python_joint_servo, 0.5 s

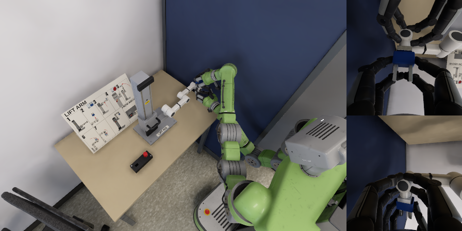R joints -6 -6 32 101 -8 -53 -58, 681 -200 901, 98 -16 -11, 16 99 0, 0, tips 19 -7 141, 18 5 140, -18 19 145, -18 -16 144. L joints -42 66 25 29 118 105 99, 703 -197 979, 68 4 -73, -10 99 -5, 37, tips 19 25 146, 18 -28 146, -18 -6 140, -18 4 140. Torso joints 489. Base. Camera 165 486 1860, 41 -37 -83, -65 -76 2
right.servo_j([-0.111, -0.102, 0.558, 1.766, -0.145, -0.929, -1.019])
right.gripper.move(0.000)
right.move_thumb(0.019, -0.007, 0.141)
right.move_index(0.018, 0.005, 0.140)
right.move_middle(-0.018, 0.019, 0.145)
right.move_ring(-0.018, -0.016, 0.144)
left.servo_j([-0.732, 1.145, 0.442, 0.508, 2.058, 1.834, 1.721])
left.gripper.move(0.037)
left.move_thumb(0.019, 0.025, 0.146)
left.move_index(0.018, -0.028, 0.146)
left.move_middle(-0.018, -0.006, 0.140)
left.move_ring(-0.018, 0.004, 0.140)
torso.move(0.489)
base.move(0.000, 0.000, 0.000)

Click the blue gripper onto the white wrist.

right.servo_j([-0.109, -0.103, 0.558, 1.765, -0.148, -0.932, -1.014])
right.gripper.move(0.047)
right.move_thumb(0.018, -0.030, 0.147)
right.move_index(0.018, 0.032, 0.147)
right.move_middle(-0.018, 0.030, 0.146)
right.move_ring(-0.018, -0.031, 0.146)
left.servo_j([-0.732, 1.147, 0.436, 0.506, 2.058, 1.833, 1.728])
left.gripper.move(0.046)
left.move_thumb(0.019, 0.031, 0.146)
left.move_index(0.018, -0.033, 0.146)
left.move_middle(-0.018, -0.012, 0.141)
left.move_ring(-0.018, 0.011, 0.141)
base.move(0.000, 0.000, -0.001)
